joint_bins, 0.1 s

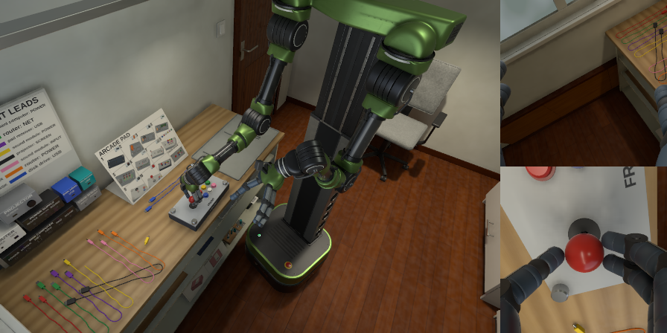R joints -7 15 67 -40 -83 -87, 558 -230 97, -1 1 -100, -17 99 1, 33, tips 0 -26 146, 12 24 146, -12 25 146. L joints 0 8 133 34 -98 69, 597 166 492, 85 5 -53, -16 -93 -34, 126, tips 0 75 145, 12 -75 147, -12 -74 146. Torso joints 795. Base. Camera 955 525 1184, -49 -49 -72, -75 65 7

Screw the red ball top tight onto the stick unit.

133 121 137 145 153 84 71 128 128 128 128 129 128 128 128 128 128 128 128 128 128 128 255 128 128 128 128 128 128 128 128 128 128 128 128 128
